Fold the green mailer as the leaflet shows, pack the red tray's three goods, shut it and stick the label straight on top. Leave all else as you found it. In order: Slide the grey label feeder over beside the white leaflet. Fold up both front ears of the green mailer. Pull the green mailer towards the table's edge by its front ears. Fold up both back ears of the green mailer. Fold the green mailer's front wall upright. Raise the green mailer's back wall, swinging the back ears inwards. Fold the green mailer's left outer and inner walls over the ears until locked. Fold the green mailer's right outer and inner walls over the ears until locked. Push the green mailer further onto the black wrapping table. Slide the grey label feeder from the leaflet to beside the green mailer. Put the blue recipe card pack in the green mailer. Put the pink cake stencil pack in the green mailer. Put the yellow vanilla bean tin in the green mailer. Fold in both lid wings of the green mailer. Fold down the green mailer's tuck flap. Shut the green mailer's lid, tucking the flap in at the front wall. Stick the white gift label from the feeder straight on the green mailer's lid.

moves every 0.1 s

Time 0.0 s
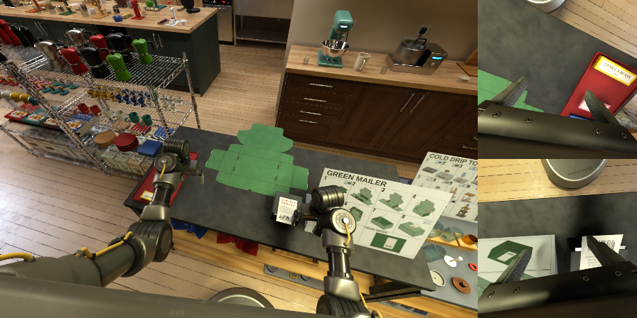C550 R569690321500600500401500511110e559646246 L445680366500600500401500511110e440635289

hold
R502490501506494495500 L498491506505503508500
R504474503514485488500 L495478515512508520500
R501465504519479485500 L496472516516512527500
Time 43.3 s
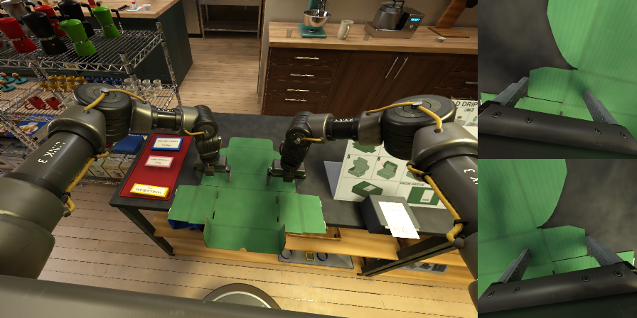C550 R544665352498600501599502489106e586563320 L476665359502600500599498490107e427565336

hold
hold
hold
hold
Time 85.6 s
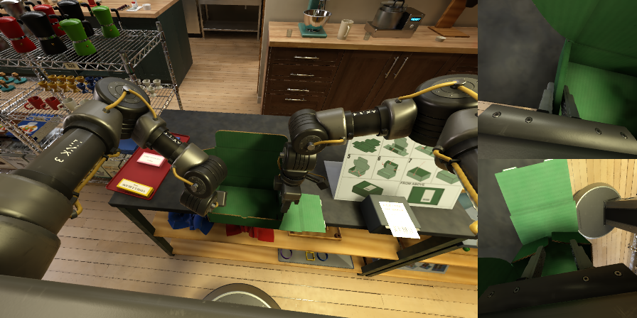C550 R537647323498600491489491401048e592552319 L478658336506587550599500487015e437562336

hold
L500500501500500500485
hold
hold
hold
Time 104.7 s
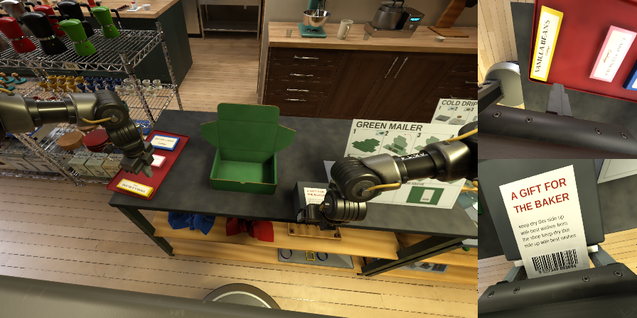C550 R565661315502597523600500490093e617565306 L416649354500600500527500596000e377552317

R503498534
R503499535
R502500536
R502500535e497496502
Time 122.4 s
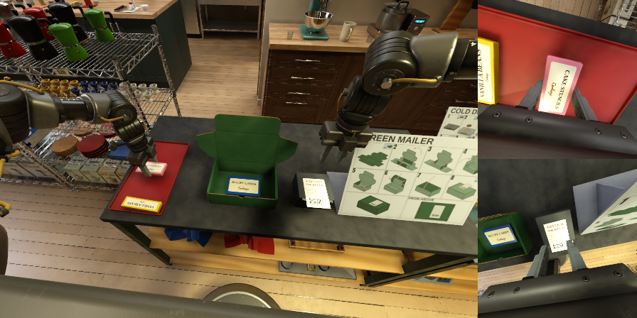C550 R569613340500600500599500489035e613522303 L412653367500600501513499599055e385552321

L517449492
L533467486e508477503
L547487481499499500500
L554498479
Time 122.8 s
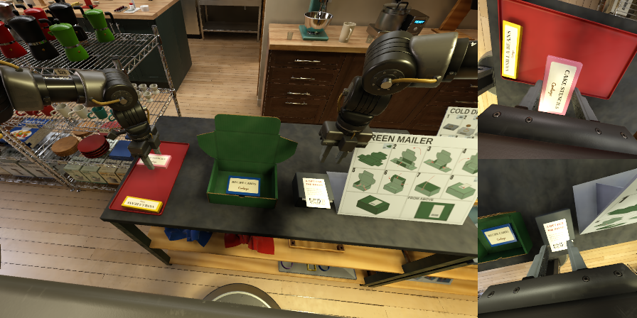C550 R569613341500600500599500489035e613522303 L425639361500600500513500599055e387543323

L556500479
L557500482
L557500486e540502518
L558500491e544500517
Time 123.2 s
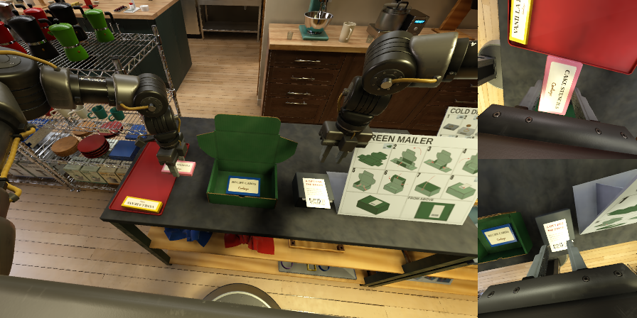C550 R569613340500600500599500489035e613522303 L450639354500600500512500599055e401544330

L559500495e549501516
L560500496
L559499496
L558500496
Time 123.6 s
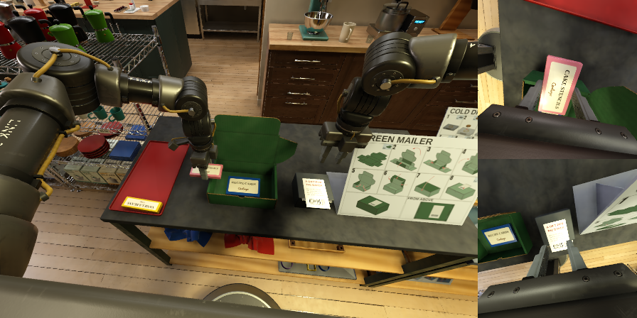C550 R569613340500600500599500489035e613523303 L475640351500600500512500599055e422546335

L559499497
L559501496e554503501
L556505496e553504498
L537521498
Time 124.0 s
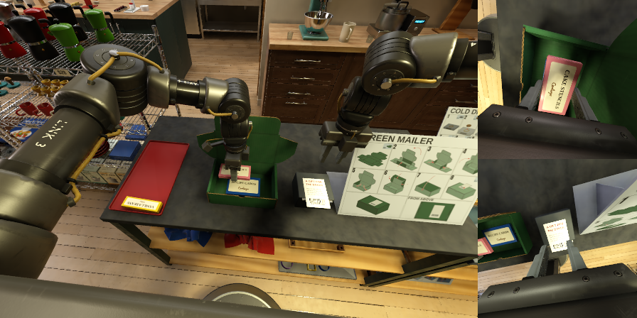C550 R569613340500600500599500489035e613522303 L500640350500600500512500599055e446547336

L517537499
L504540500
L499534500
L499523500
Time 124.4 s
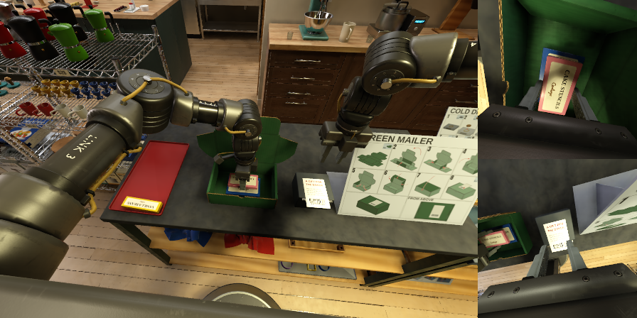C550 R569613340500600500599500489035e613522303 L505655349500600500512500599055e453559334

L500514499
L500509500
L499508500
L499505500
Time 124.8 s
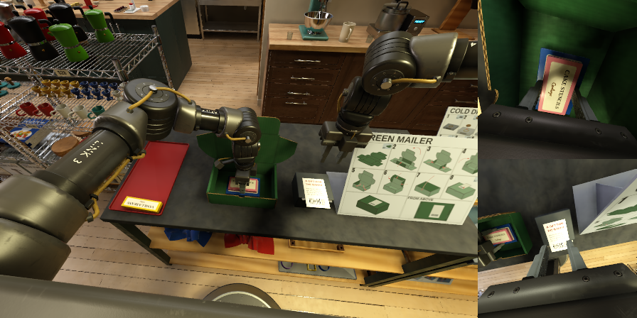C550 R569613340500600500599500489035e613522303 L504660349500600500512500599055e453562334

hold
hold
hold
L499502500500500500513
hold
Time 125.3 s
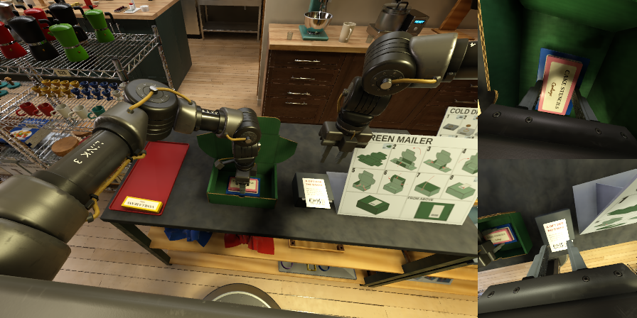C550 R569613341500600500599500489035e613522303 L505660349500600500512500599056e453562334

hold
hold
L500486500
L500461500e495470503
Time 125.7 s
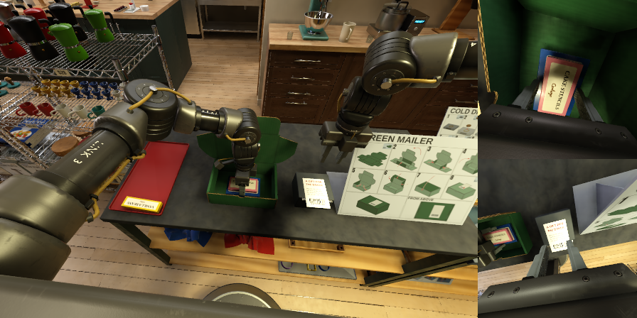C550 R569613340500600500599500489035e613522303 L504659349500600500512500599068e453561334

L493448501
L479454500
L463469501
L448486503
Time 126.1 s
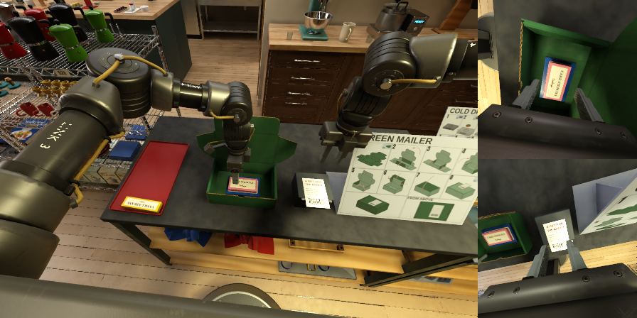C550 R569613341500600500599500489035e612522304 L496640350500600501512499599068e441547336

L440497504
L437500504e443493495
L438500504
L439499503
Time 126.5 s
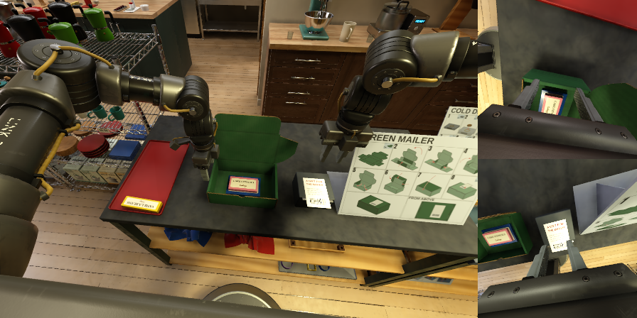C550 R569612340500600500599500489035e613522303 L470639352500600500512500599068e417544334

L439499500
L439500494
L441500486500501500500e447496477
L444499477500502500500e450495474
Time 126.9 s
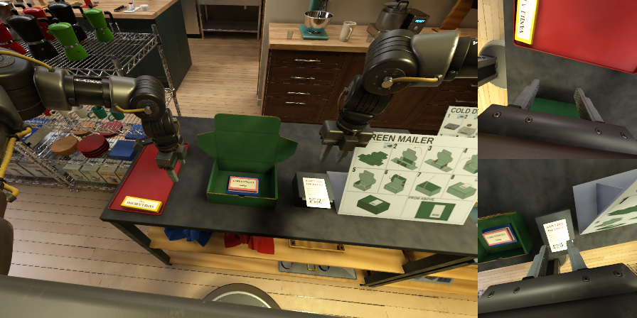C550 R569612340500600500599500489035e613522303 L444639349500600500513500599068e394543326

L447499470500503500500
L448499468500503501500
L451500470499502501489
L459500475499502500500
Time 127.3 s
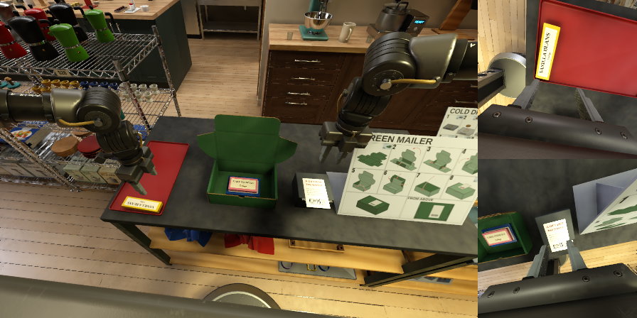C550 R569613340500600500599500489035e613523303 L421639337500600500517500599064e372544312

L469500481
L480500487500501500500
L490500493
hold
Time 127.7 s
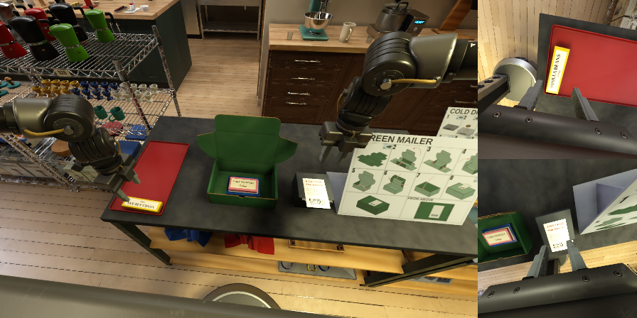C550 R569613340500600500599500489035e613522303 L411639331501600500519500598057e364545303

hold
hold
hold
L500517500
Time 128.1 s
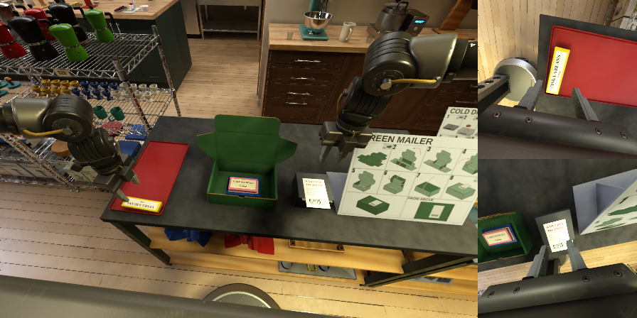C550 R569613340500600500599500489035e613522303 L411639331500600500519500598057e363545303

L500534501500500501500e508515510
L500540501
L500536501500500500496
L500530499
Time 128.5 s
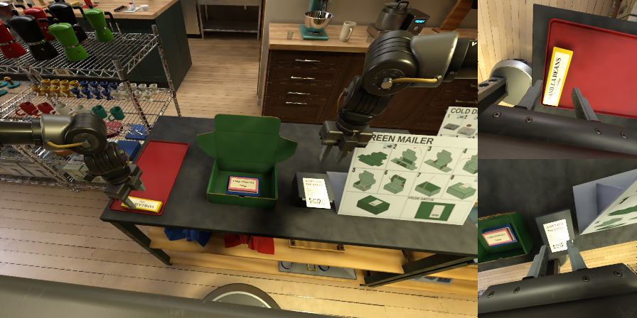C550 R569613340500600500599500489035e613522303 L411654331500600500519501598057e366552307

L499523499
L500516499
L501509500
L501504504
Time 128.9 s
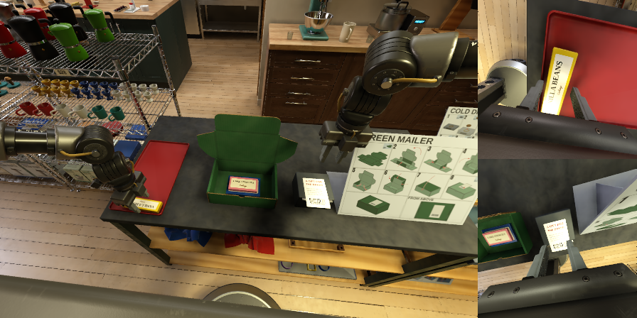C550 R569613340500600500599500489035e613522303 L411662331500600500519500598053e368557308

L501501508
L502500509
L502501509
L501503506
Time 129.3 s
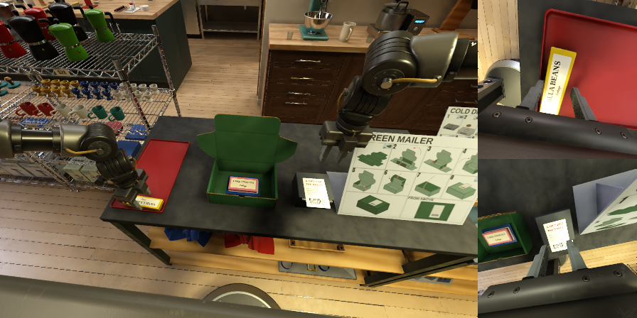C550 R569613340500600500599500489035e613522303 L412662335500600499519501598054e369557310

L500504503
L500504501
L500504501501500500460
L500504501501500500460
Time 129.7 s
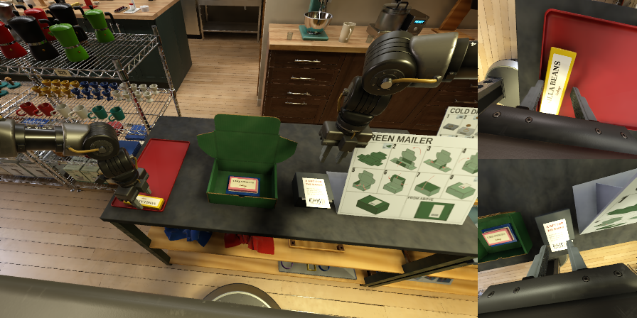C550 R569613341500600500599500489035e613522304 L412662335499600499518501598051e370558311

L500504501501500500460
L500504501501500500460
hold
hold
L500480502e495486496
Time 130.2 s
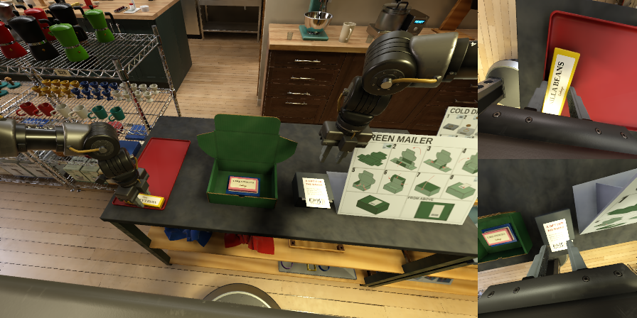C550 R569613341500600500599500489035e613522304 L412662335499600499519501598039e370558311

Re500499500 L501456502e492472492
L506445503e495468495
L514449507500499500500e505470503
L529466517499498500500
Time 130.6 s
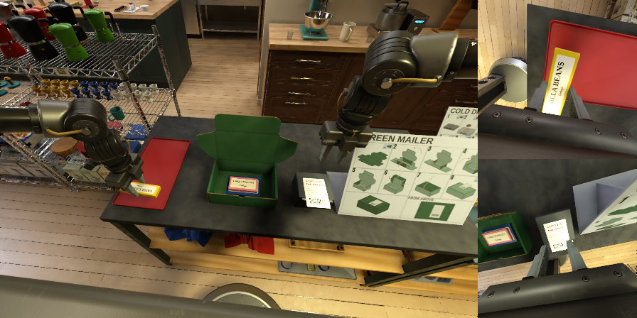C550 R569613341500600500599500489035e613522303 L415642337500600501518499598039e369545309

L543486526499497500500
L550498531499497500500
L551501530500497500500
L552500523501498500500
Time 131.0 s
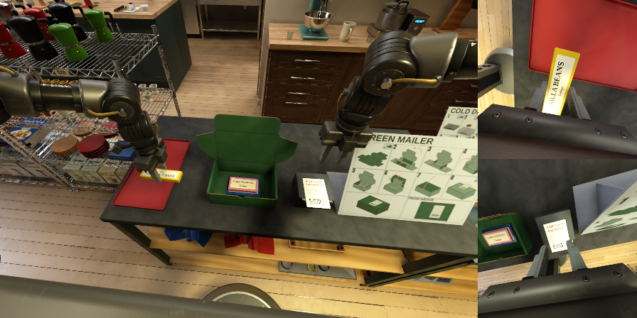C550 R569613340500600500599500489035e613522303 L435639348500600499514501599039e387544322

L554500515501498500500
L557500507e551500522
L558500501
L558500498
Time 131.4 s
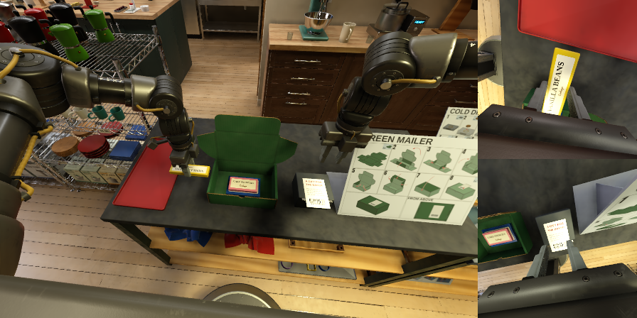C550 R569613340500600500599500489035e613522303 L459640352500600500512500599039e409545332

L558500497
L558499496
L558500495e552502506
L557500496e555501502
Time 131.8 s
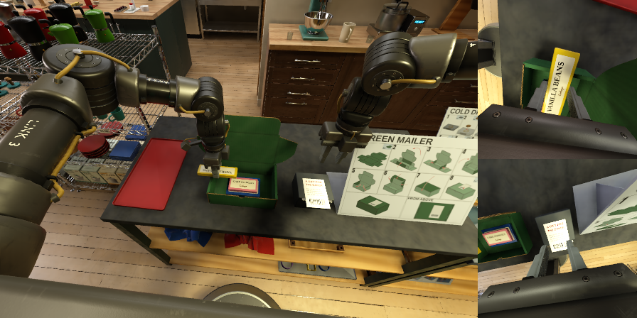C550 R569613340500600500599500489035e613522303 L484640351500600500512500599039e431547336

L555502497e553503499
L544512497
L530524498
L514530499
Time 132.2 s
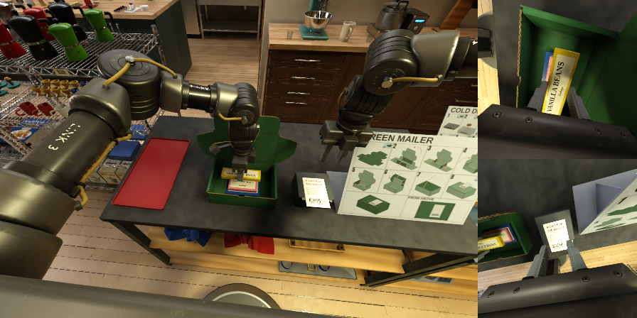C550 R569612341500600500599500489035e612522303 L503644349499600500512500599039e450550335

L503529500
L499522500
L500514499
L500509500
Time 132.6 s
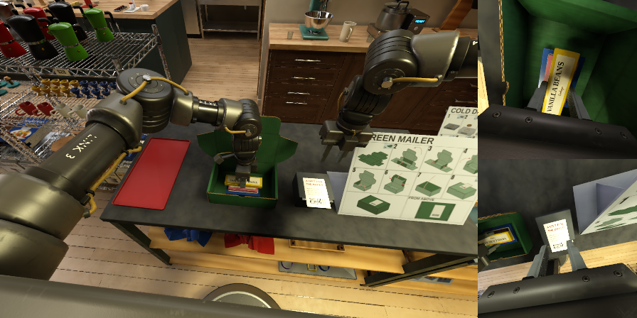C550 R569612340500600500599500489035e613522303 L505654349500600500512500599039e453557335

L499507500
L499505499
hold
hold
hold
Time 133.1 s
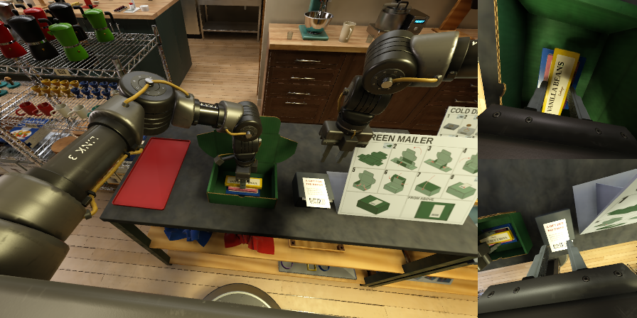C550 R569612341500600500599500489035e613522303 L505655349500600500512500599039e453558335

L499504500500500500513
hold
hold
hold
L500500500
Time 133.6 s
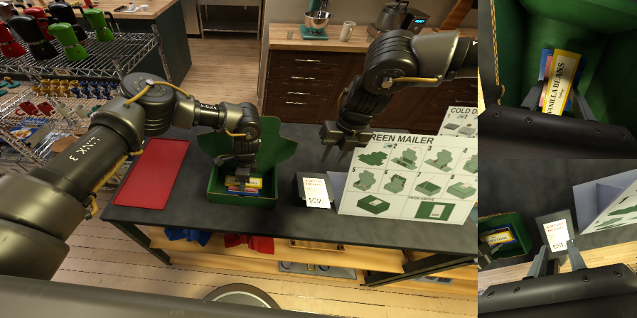C550 R569612340500600500599500489035e613522303 L504656349499600500512500599052e453559334

hold
L500485500
L500461500
L489450499500505500500e482461503
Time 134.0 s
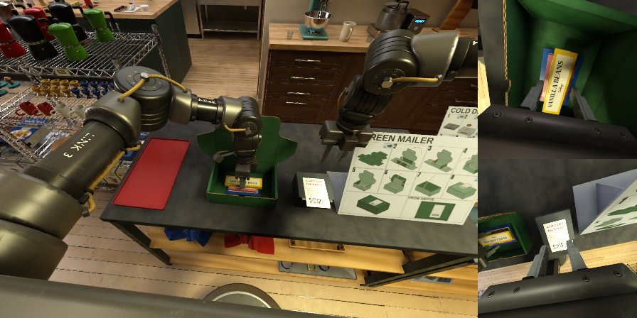C550 R569612340500600500599500489035e613522303 L504649349500600500512500599052e451554335

L470457498500513500500
L454467498499519500500
L445475498499523500500
L441479498499525500484
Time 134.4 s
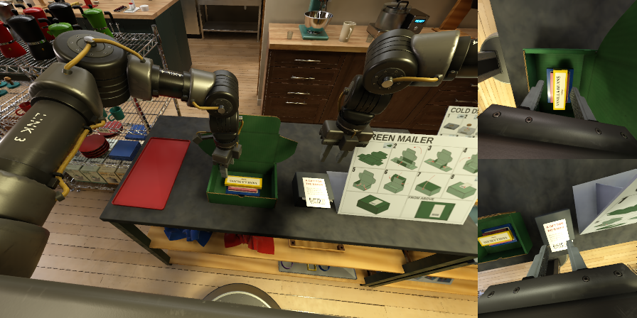C550 R569612340500600500599500489035e613522303 L487633349500600500536500593052e433540336

L441480497499525500500e445477491
R496499504500492500500 L452479500500528500500
R489497511500477500500 L469476506500534500500
R483496516500467500500 L481475510499538501500
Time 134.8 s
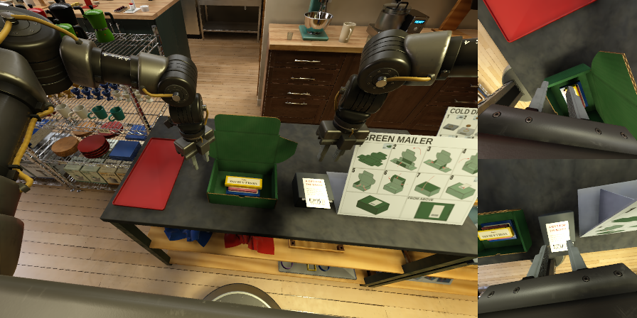C550 R567612343500600500600500505035e610522305 L468624350501600500573499569036e414532332

R482495518500464500500 L485475512499539501500
R482495518500464500500 L487477512500539500500
R482495518501464500500 L488478512500539500500e497478492
R481495517501464500500 L491481512500540500500
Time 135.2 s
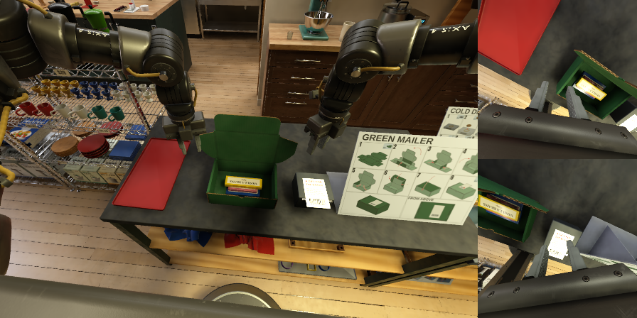C550 R559610351500600500583500556035e599519309 L462614355500600500599500517036e411522328

R482495517500464500500 L495485513500540500500
R482495518500464500500e470491506 L499489513500540500500
R483495518500465500500 L501492514500540500500
R484495516501468500500 L503494514500540500500
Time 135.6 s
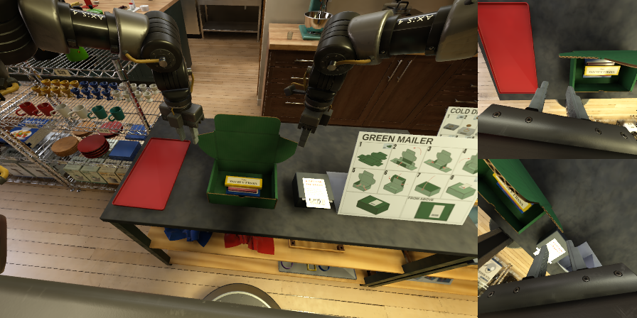C550 R551608358500600500543500590035e587516312 L461609360500600500591500458036e414517327

R486496512501474500500 L505496514500539500500
R490497509500481500500 L507497514500539500500
R495498506500487500500 L508498515500540500500
R497499503500493500500 L509500515500540500500e516501503
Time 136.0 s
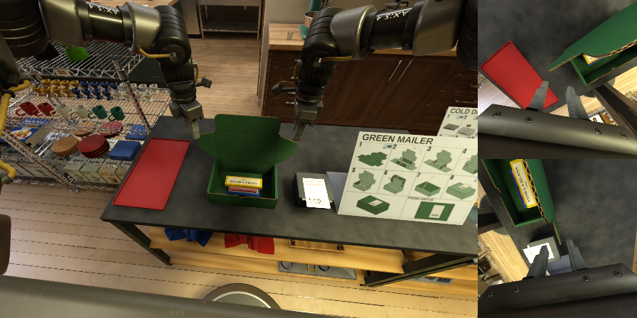C550 R547607363500600500514500599035e580515313 L463608367500600499552500415036e421515327

R499500501 L508500514500539500500e514505504
L507500513500535499500e511506504
L506500511501530500500e511502502
L505500508501523500500e511501502
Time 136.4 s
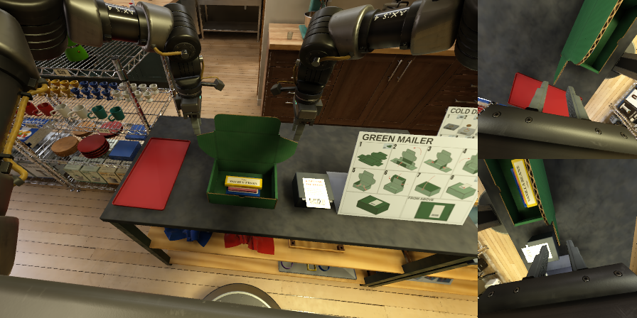C550 R546607363500600500512500599035e579514313 L466608372500600500502500400036e427517329

L504499505500514500500e506502501
L501500503500507500500
L500501501500503500500
L500500500
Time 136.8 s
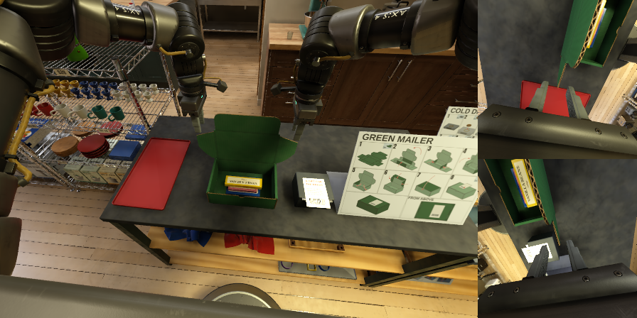C550 R546607363500600500512500599035e579514313 L467607374500600500488500401036e428517329

hold
hold
R501518500 L500516498
R502534500 L501531497
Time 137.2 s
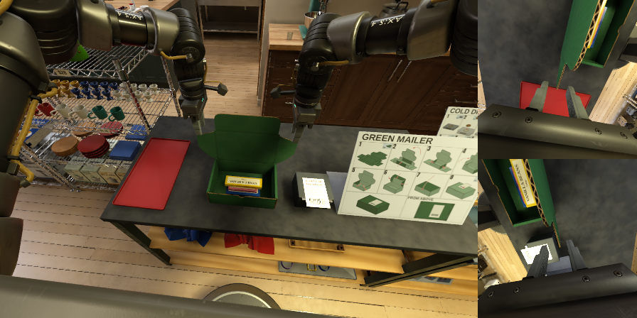C550 R547612363500600500512500599035e579516314 L467612374499600500488500401036e428518330

R502532500500501500500e508527509 L501530499500501500500
R501519501 L501519500
R501509500 L500508499
L500501498
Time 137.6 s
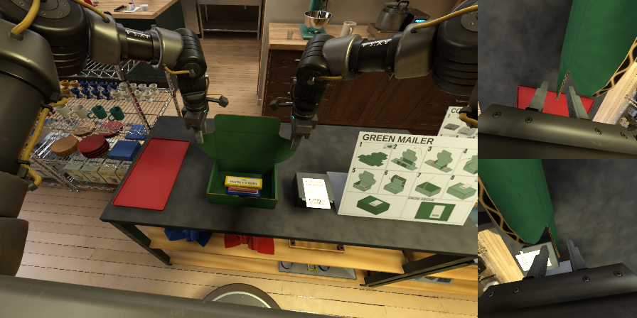C550 R547619363500600500513500599035e581524316 L468619373499600500487500401036e428524331

hold
R500499499500500500465 L500500499500500499464
R500500500
hold
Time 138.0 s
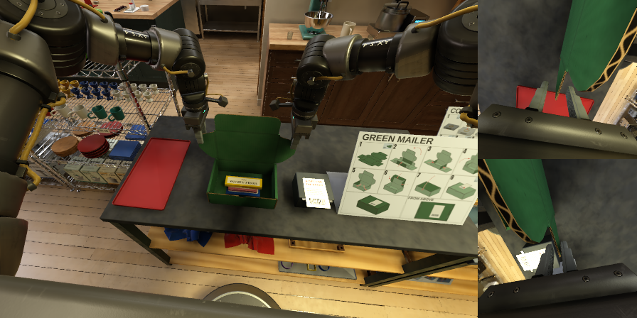C550 R547619363500600500513500599008e581524316 L468619373500600500487500401029e428524331

L500499500
hold
hold
R500500500
hold
